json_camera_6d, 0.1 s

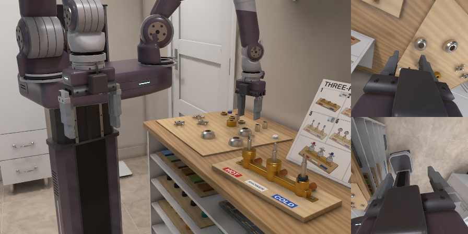R -173 19 744, 1 96 29, -77 19 -61, 94. L 262 -10 1266, 0 96 28, -69 -20 69, 57. Base. Camera 491, -1 -96 -29
{"right": {"position": [-0.173, 0.019, 0.744], "rotation": [0.641, 0.218, -0.736, -0.767, 0.190, -0.612], "gripper": 0.094}, "left": {"position": [0.262, -0.010, 1.266], "rotation": [-0.723, 0.196, -0.663, -0.691, -0.200, 0.695], "gripper": 0.057}, "base": [0.000, 0.000, 0.000]}

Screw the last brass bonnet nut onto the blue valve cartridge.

{"right": {"position": [-0.173, 0.019, 0.744], "rotation": [0.641, 0.218, -0.736, -0.767, 0.188, -0.613], "gripper": 0.094}, "left": {"position": [0.258, -0.013, 1.324], "rotation": [-0.599, 0.231, -0.767, -0.801, -0.170, 0.574], "gripper": 0.056}, "base": [0.000, 0.000, 0.000]}
